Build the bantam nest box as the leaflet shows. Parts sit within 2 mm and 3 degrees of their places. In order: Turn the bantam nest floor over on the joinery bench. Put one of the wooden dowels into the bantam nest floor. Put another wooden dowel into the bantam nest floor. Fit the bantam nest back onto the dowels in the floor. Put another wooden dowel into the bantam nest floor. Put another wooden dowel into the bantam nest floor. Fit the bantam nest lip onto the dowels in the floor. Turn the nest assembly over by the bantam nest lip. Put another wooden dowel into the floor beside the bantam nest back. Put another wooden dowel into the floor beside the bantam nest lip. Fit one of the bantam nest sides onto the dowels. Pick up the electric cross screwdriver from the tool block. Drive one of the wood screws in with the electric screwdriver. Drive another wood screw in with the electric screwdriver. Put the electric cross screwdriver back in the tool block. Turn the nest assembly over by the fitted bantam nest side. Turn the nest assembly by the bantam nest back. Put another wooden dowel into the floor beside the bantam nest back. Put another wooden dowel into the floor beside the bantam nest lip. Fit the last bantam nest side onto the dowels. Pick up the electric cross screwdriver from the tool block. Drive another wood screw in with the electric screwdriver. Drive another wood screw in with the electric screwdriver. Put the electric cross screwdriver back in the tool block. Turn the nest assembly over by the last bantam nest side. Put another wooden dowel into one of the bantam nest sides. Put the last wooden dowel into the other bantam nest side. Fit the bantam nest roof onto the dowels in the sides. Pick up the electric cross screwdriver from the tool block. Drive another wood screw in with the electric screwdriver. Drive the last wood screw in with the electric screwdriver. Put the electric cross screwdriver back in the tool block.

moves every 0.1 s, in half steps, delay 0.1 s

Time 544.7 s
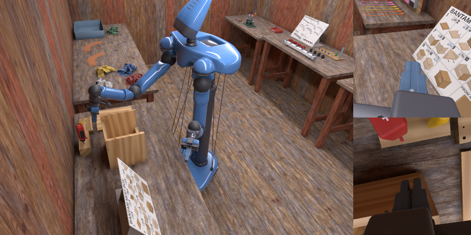C536 R373763593482598498467496594006e433738648 L520755500478527406403500523000e545792614

R573456413
R575458414497500501500
R577460415497500503500
R580460418494498504500
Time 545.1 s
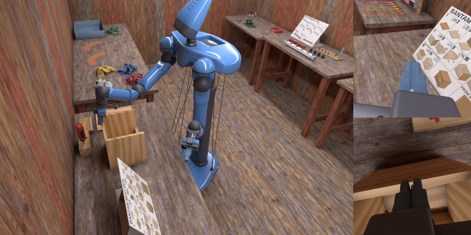C536 R389754574480598496467497594006e441729637 L520755500478527406403500523000e545792614

R581462420494498504500
R579468426495498502500
R569478435495500502500
R560488445496500505500
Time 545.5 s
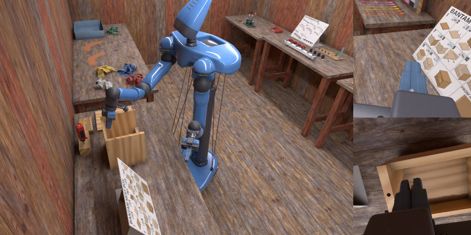C536 R405747559478597493466499594006e449723630 L520755500478527406403500523000e545792614

R545504456
R531518473497500501500
R515528488
R501532496
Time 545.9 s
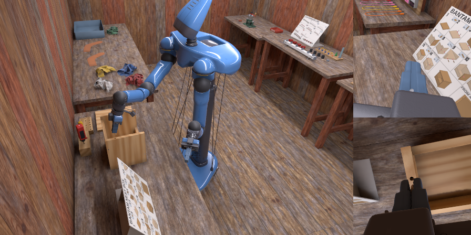C536 R414750551476597491466500594006e456720626 L520755500478527406403500523000e545792614

R498520499
hold
hold
hold
